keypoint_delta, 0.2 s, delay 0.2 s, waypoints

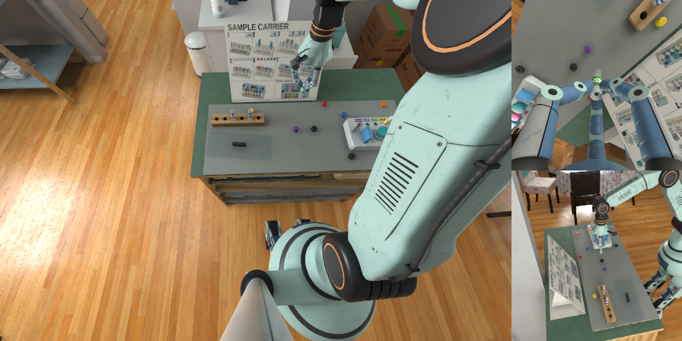R 168 432 484, 0 100 0, -23 0 97, 11, tips 0 -14 146, 12 6 146, -12 6 147. Base. Camera 1493, 0 93 36, 100 0 0

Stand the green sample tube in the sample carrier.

R602501494498499510503499489t500507497i492495496m509494495 B500500500
